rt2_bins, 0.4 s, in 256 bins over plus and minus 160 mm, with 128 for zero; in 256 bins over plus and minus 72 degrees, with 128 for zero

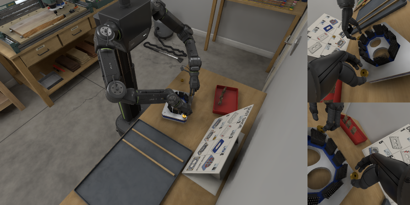R 544 -124 924, -2 -2 -100, 83 56 -3, 28, tips 12 19 105, 20 60 106, 5 60 105, -8 34 53, -18 33 47. L 492 60 925, -1 2 -100, -59 81 3, 28, tips 12 -20 104, 21 -60 106, 5 -60 106, -8 -34 52, -18 -33 47. Base. Camera 831 -752 1873, -40 48 -78, 80 59 -5

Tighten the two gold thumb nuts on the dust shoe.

0 129 127 124 128 128 196 166 128 128 128 128 128 128 128 128 128 128 128 130 129 126 129 128 128 124 128 127 196 167 128 128 128 127 128 128 128 128 128 128 129 129 128 128 129 128 128 128
